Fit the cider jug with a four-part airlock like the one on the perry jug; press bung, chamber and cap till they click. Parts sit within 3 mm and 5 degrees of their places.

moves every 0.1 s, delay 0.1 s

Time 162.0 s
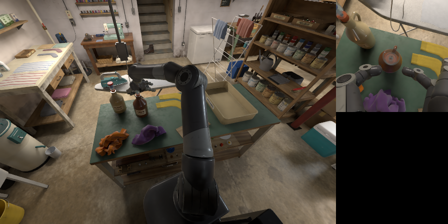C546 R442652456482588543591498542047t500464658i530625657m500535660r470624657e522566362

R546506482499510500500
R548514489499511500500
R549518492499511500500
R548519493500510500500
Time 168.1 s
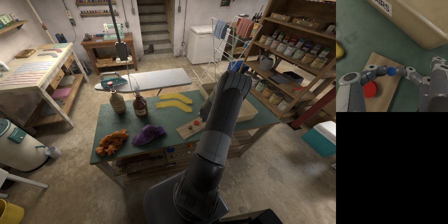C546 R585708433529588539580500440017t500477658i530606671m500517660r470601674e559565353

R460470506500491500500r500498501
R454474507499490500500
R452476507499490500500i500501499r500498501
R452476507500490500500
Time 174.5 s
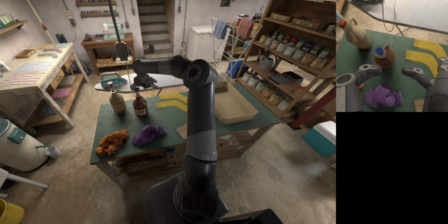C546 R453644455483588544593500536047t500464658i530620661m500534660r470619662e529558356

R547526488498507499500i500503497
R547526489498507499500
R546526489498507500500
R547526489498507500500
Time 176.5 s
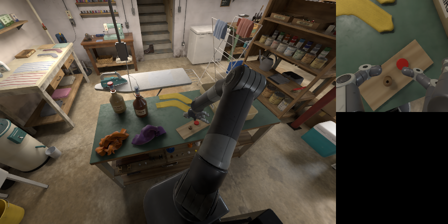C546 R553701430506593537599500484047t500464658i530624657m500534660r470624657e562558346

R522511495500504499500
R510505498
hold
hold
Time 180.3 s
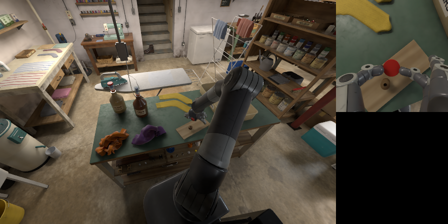C546 R553701432506593537599500484036t500468659i530602673m500527660r470597675e562560348

R455474508499493500500i500496502
R454473509500493500500
R453474509500493500500
R454473509500493501500
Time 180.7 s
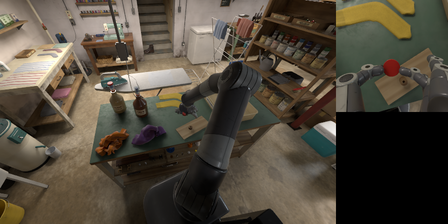C546 R533690436502593537600499495036t500468659i530599675m500527660r470595676e557555346

R455473508500492501500i500498501
R455473508500492500500
R454474509500493500500
R454474509500493500500
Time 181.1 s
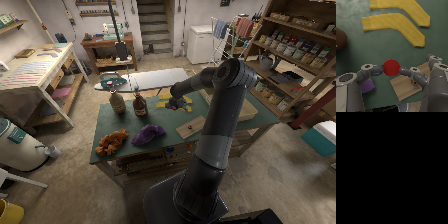C546 R513678439498593537600499506036t500468659i530597676m500527660r470595676e552553346

R455473509500493501500
R455473509500493501500
R454473509500493500500
R454474509500493500500
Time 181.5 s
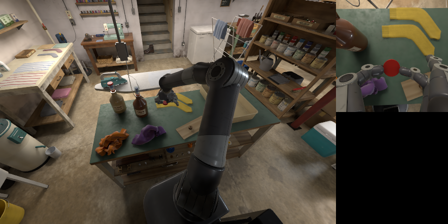C546 R495667443494593537599500516036t500468659i530597676m500527660r470595676e547552348

R454474508500493501500
R455474508500493501500
R455473509500493500500
R454473509500493500500
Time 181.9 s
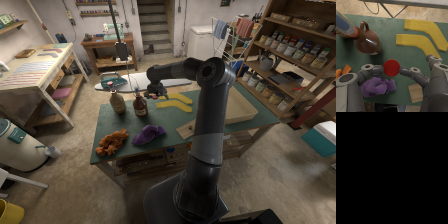C546 R472654447489593536596500528036t500468659i530597676m500527660r470595676e540554351

R454473509501493500500
R456474508501493500500
R457475507500493501500
R465479507500494501500
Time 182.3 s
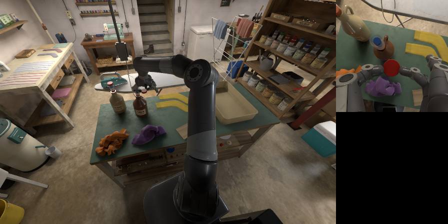C546 R452642451486593535593500538036t500468659i530597676m500527660r470595676e530558356

R475485506501496500500
R485491503501498500500
hold
hold
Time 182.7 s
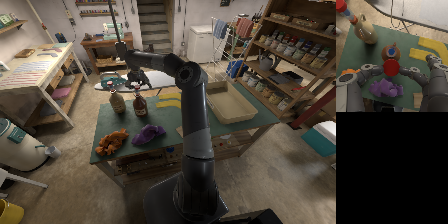C546 R442636453484593534590500543036t500468659i530597676m500527660r470595676e522561359

hold
hold
R495501509
R491502518499500499500
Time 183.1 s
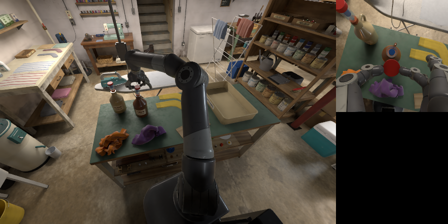C546 R442636454484593534590500543036t500468659i530597676m500527660r470595676e522561359

R490505522e480527517
R490507521499500499500e482529515
R495509514e486521511
R497510507e494510505
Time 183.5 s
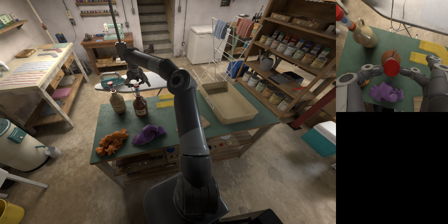C546 R439638461485594532590500543036t500468659i530597676m500527660r470595676e514572365

R499510502e499504503
R500509500e502502502
R500506500
hold
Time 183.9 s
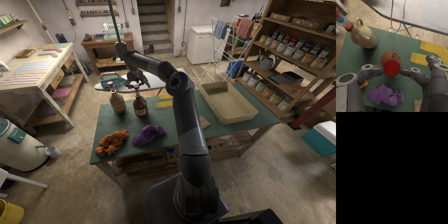C546 R437642464485593532590500543036t500468658i530597676m500528660r470595676e513575367

R500503500500500499500
hold
hold
R500501500
R500499500
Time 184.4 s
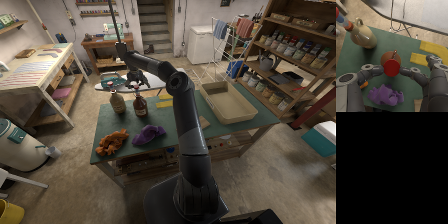C546 R437642464485593533590499543036t500468658i530597676m500528660r470595676e513575367

R500499501
hold
R499502500
R499503500
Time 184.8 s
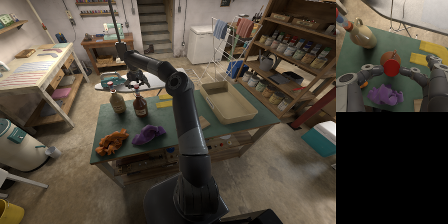C546 R438642464486593532590499543036t500468659i530597676m500528660r470595676e512575367

R499504500
hold
R500503500
hold
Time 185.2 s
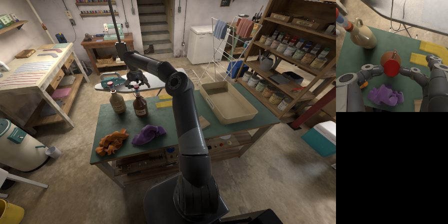C546 R437643464485593533590499543036t500469658i530597676m500528660r470595676e512576367

hold
R499502500
R499500500
hold
R498501500
hold
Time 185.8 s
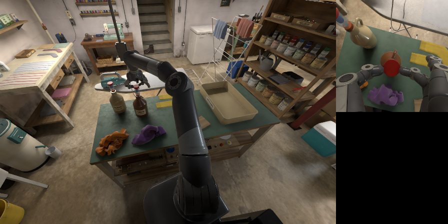C546 R437642464485593532590499543036t500468658i530597676m500528660r470595676e512576367

R499501500
R500501500
R500502500
hold
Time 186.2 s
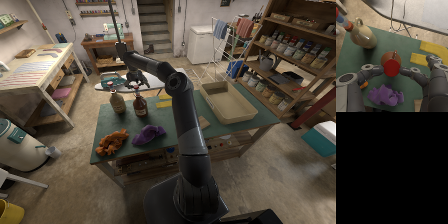C546 R437643464486593532590499543036t500468658i530597676m500528660r470595676e512576367

hold
hold
R501502500
R501504500
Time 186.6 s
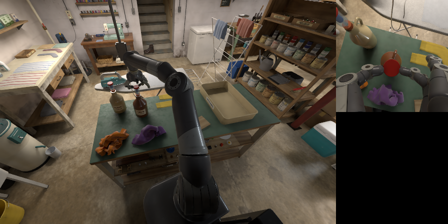C546 R437643464486593532590499543036t500468658i530597676m500528660r470595676e512576367

R500504501
R500504501
R500505501
R500506501
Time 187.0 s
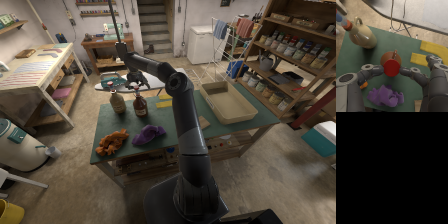C546 R437644464486593533590499543036t500468658i530597676m500528660r470595676e512576367

hold
hold
R500507501
R500508501
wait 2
R500504501
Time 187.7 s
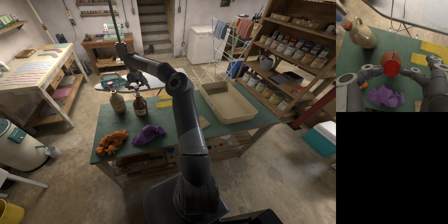C546 R437645464485593533590499543036t500468658i530597676m500528660r470595676e512576368

R500502501
R500499501
R500497500
hold
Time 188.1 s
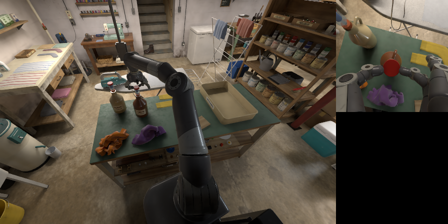C546 R437645464486594532590499543036t500468658i530597676m500527660r470595676e512576367

Ri500499500m500484492
hold
hold
R500500500i500499500
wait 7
Rt500507497m500488494
Rt500502499m500496498
Rt500499500m500501500
Rt500497500m500503500
Rt500496500m500504500
Rt500494500i500505497m500507500r500505497
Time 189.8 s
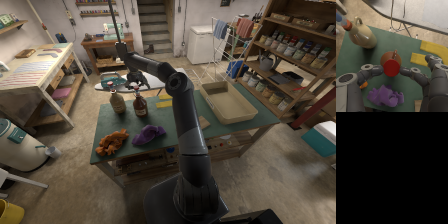C546 R437645464486593533590499543039t500467659i530595676m500529660r470595676e512576367

Rt500493505i500516491m500509506r500516492
Ri500517491r500517491
Rt500497504i500521487r500520487
Ri500516489r500515489
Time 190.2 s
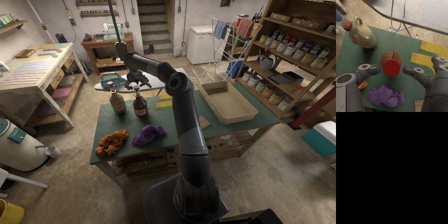C546 R437645464486593533590499543055t500460662i530610668m500538666r470610668e512576367

R500498499i500511491r500512491
R501491497i500506495
R504482494
R507476487i500504496r500501499
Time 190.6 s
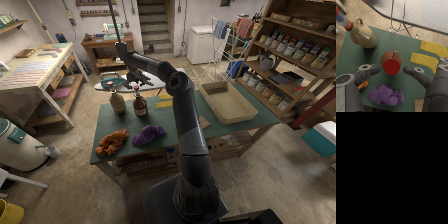C546 R437642463486593533590499543056t500460664i530622660m500539666r470624658e513575366

R511475478i500502498
R514480469
R517486464499500500500t500499500i500503497
R516490464
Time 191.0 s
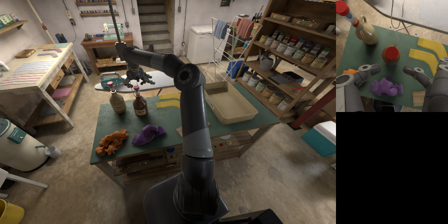C546 R442633452485593533590499543056t500460663i530622659m500539666r470623658e521564361

R515493469
R511496476
R507497485
R502499493
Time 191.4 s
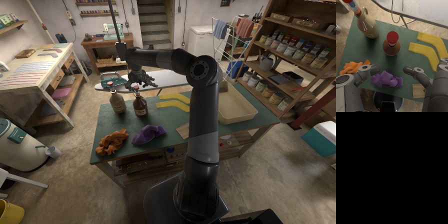C546 R448630440485593533590499543056t500459663i530622659m500539666r470623658e530553352

hold
hold
hold
hold
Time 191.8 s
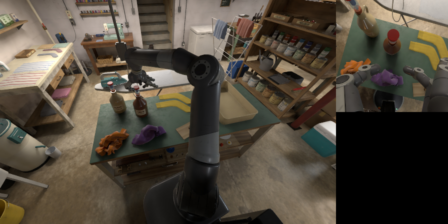C546 R448630438485594532590499543056t500459663i530622659m500539666r470623658e531552351

hold
hold
hold
hold
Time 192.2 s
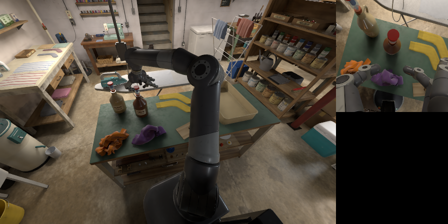C546 R448630438486594532590499543056t500459663i530622659m500539666r470623658e531552351

hold
hold
hold
hold
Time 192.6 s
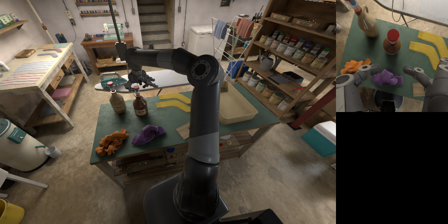C546 R448630439486594532590499543056t500459663i530622659m500539666r470623658e531552351

done
